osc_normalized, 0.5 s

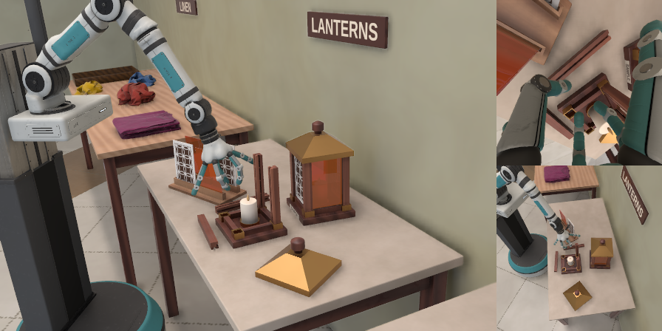R 656 -15 110, 32 -1 -95, 57 -80 20, 52, tips 0 -34 147, 112 -37 129, 20 28 147, -20 28 147, -113 -37 129. Base. Camera 1069 -1438 730, -22 91 -36, 98 21 -7

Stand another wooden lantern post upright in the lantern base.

[-0.074, 0.103, -0.280, 0.279, 0.382, 0.062, 0.34, 0.000, 0.000, 0.000, 0.000, 0.000, 0.000, 0.000, 0.000, 0.000, 0.000, 0.000, 0.000, 0.000, 0.000, 0.000, 0.000, 0.000, 0.000]
